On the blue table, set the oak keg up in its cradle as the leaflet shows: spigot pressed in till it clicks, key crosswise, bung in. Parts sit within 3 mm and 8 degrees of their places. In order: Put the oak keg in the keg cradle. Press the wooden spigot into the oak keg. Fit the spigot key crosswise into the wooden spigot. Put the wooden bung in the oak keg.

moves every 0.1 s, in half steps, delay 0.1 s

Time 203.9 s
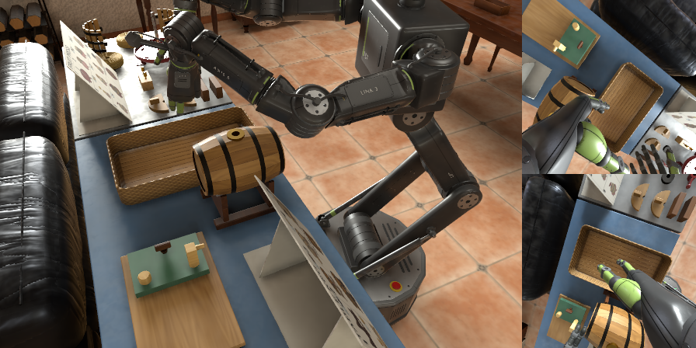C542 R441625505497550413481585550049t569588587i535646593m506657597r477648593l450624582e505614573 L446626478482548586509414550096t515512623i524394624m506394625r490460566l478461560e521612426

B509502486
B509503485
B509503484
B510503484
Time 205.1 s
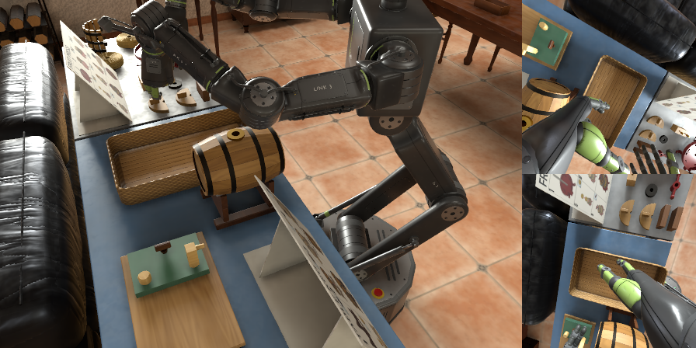C542 R428626525484550415489585552049t569588587i535646593m506657597r477648593l450624582e502614582 L429626497495548588516414548096t515512623i524394624m506394625r490460566l478461560e497612434

B508502487
B507502488
B507502489
B506502490
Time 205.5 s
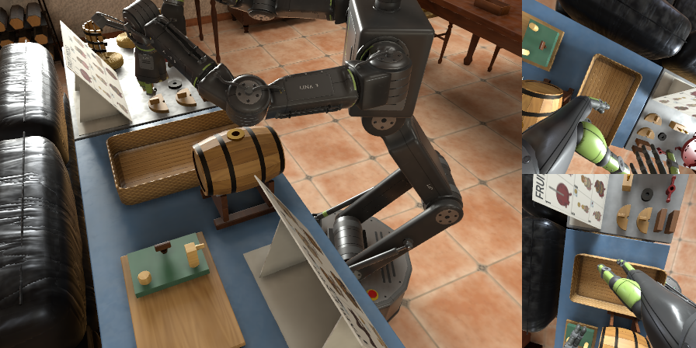C542 R426626530481550416491585552049t569588587i535646593m506657597r477648593l450624582e502614585 L425626502499548588518414547096t515512623i524394624m506394625r490460566l478461560e491612437

B505502491
B504501493
B503501495
B502500496
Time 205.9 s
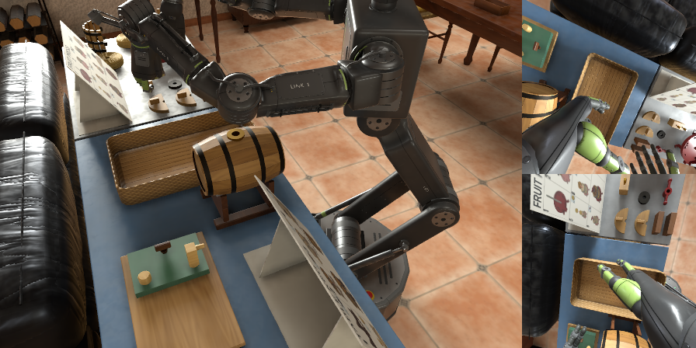C542 R424626533479550416492585553049t569588587i535646593m506657597r477648593l450624582e502614586 L423626506501548588519414547096t515512623i524394624m506394625r490460566l478461560e487612439

B502500497
hold
B501500499
B501501498
